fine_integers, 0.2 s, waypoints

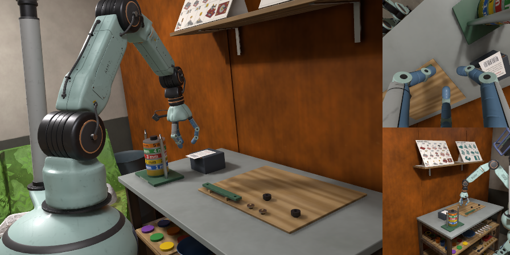R 439 290 183, 9 1 -100, 89 46 8, 46, tips 0 -31 146, 27 16 147, -27 16 146. Base. Camera -178 -878 498, 48 86 -19, 85 -50 -12
43889,29009,18326,15981,26195,767,4650,0,-3115,14646,2698,1592,14650,-2709,1559,14645,0,0,0

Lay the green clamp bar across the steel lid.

44614,24472,15724,17777,25259,498,4739,0,-3184,14646,2773,1577,14648,-2754,1555,14642,2,-2,0
